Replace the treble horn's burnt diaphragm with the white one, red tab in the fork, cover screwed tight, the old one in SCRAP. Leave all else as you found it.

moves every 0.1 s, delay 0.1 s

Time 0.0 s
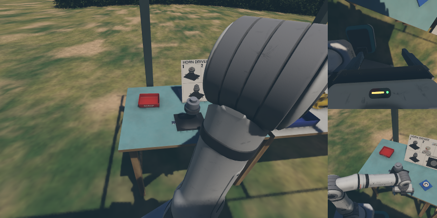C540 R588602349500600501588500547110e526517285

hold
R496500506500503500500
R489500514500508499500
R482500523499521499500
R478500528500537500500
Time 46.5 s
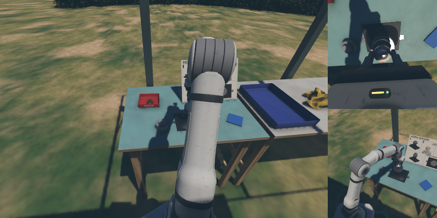C540 R542624416500600500599500511049e527532330

R500513500
R500512500
R500507500
R500504500
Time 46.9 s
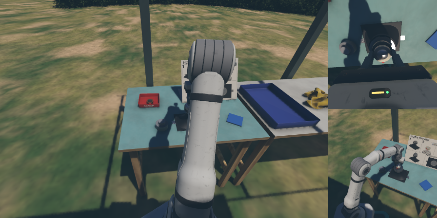C540 R542628416500600500599500511049e527533331

R500504500
R500504500
R500504499
hold
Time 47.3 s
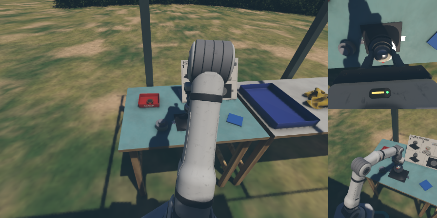C540 R542630416500600500599500511049e527534332

hold
R500502500500500500515
hold
hold
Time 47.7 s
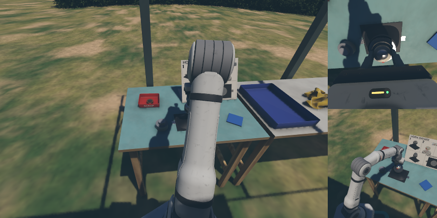C540 R542630416500600500599500511052e527534332

hold
hold
hold
R499494500
R498482499500499500500
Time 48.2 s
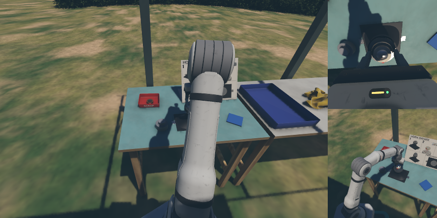C540 R542631416500600500599500511064e527534332

R490477497500489500500
R476482493500471500500
R465492491500457500526
R463498490500450500500
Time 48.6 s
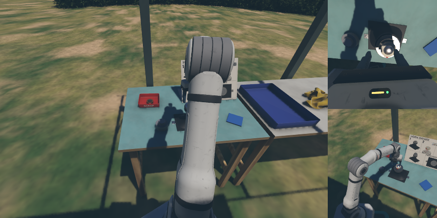C540 R537624415500600500596500530064e524531328

R464503490499447500500
R464505490499446500500
R464507491499447500500
R465509491500447501500
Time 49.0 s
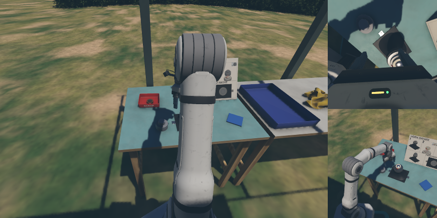C540 R520624410501600500540500591090e518529325

R466513491500446501500
R468516491500446500500
R470521492499447500500
R474526493499447500500
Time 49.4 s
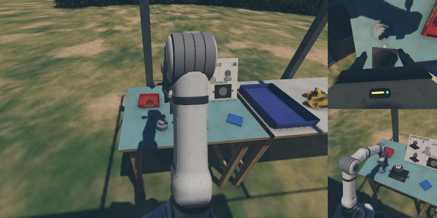C540 R506630406501600500464500593090e513528324

R480531495500448501500
R485534495500450501500
R491532497500461500500
R495527499500479500500
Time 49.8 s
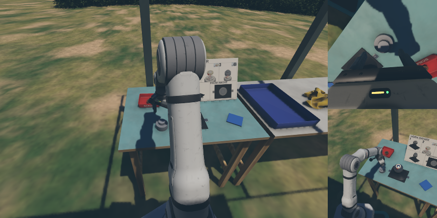C540 R498644404500600500411500545090e509531328

R499517500500492500500
R500507500
R500501500
hold
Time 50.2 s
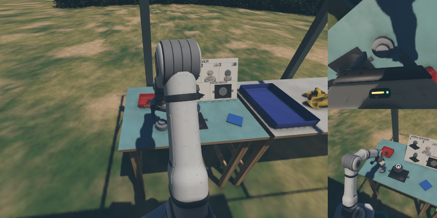C540 R497650404501600500406501534090e508533332

hold
R501508500
R501517500
R500525500
R500528500
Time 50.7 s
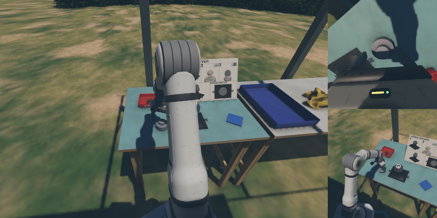C540 R497653404500600500406500534090e508534333

R500524500
R500516500
R500508500
hold
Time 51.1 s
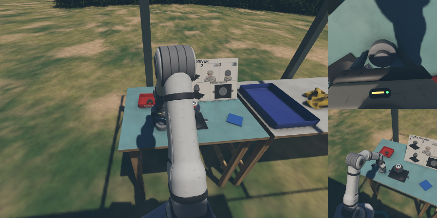C540 R497663404501600500406501534090e507538338

hold
R500499499500500501460
R500499499500500501460
R500499500500500500460
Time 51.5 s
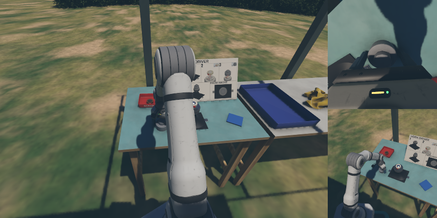C540 R497664404500600500406500534090e507539339

hold
R500500500500500500460
R500500500500500500460
R500500500500500500490
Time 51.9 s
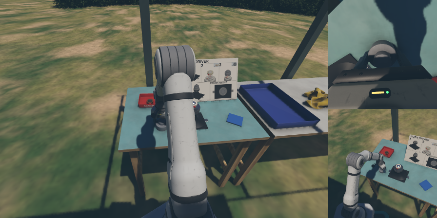C540 R497664404500600500406500534073e507539339

R500500500500500500490
R500500500500500500490
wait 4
R500488500
R501475500
R503460500
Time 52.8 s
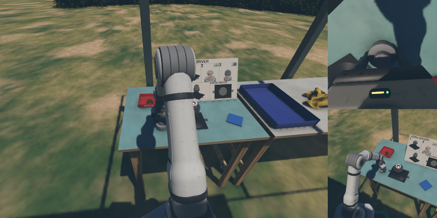C540 R497662404500600500406500534073e507538338

R506451501
R510446503
R516447504
R524451506
